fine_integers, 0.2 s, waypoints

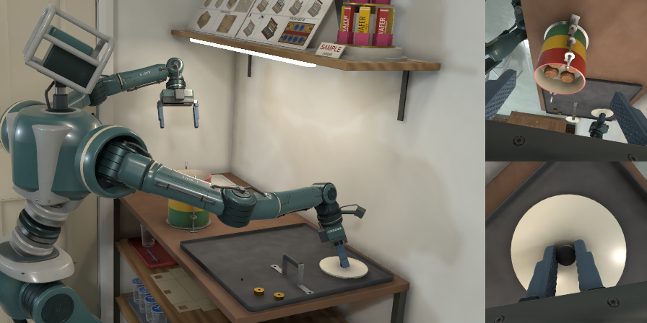R 581 -563 31, 25 -28 -93, -72 -70 2, 21. L 562 147 298, -22 -43 -87, 90 -44 -1, 110. Base. Camera -782 -1447 725, 70 67 -26, 70 -71 5
58089,-56333,3124,27073,-11354,5080,2082,56171,14716,29833,23830,14945,-6216,11000,0,0,0

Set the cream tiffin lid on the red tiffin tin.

58050,-55834,6124,27064,-11369,5095,1484,56165,14726,29835,23828,14944,-6215,11000,3,-10,4
